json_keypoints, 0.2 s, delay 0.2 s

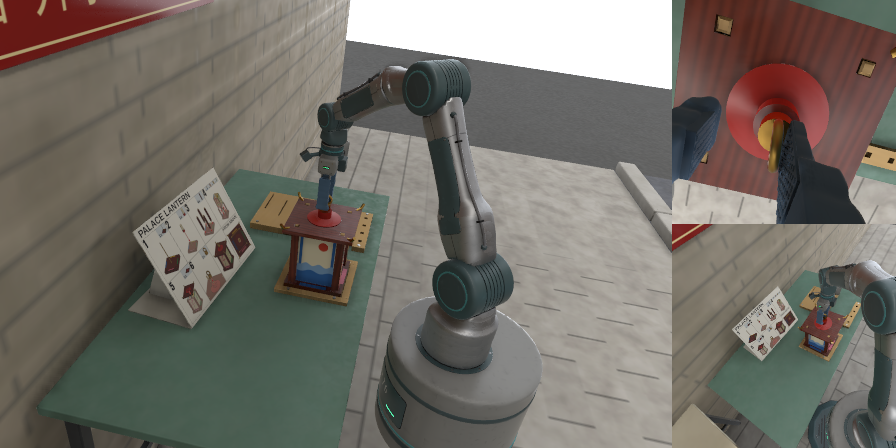R 216 -520 282, 0 0 -100, -43 -90 0, 45. Base. Camera 579 738 985, -26 -82 -51, -96 24 11
{"arm": {"points": [215.4, -519.8, 401.8, 229.6, -490.8, 281.6, 201.6, -550.0, 281.9]}, "base": [0.0, 0.0, 0.000]}

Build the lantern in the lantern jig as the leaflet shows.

{"arm": {"points": [210.5, -526.9, 401.4, 229.4, -498.0, 281.2, 191.9, -557.2, 281.5]}, "base": [0.1, 0.1, 0.000]}
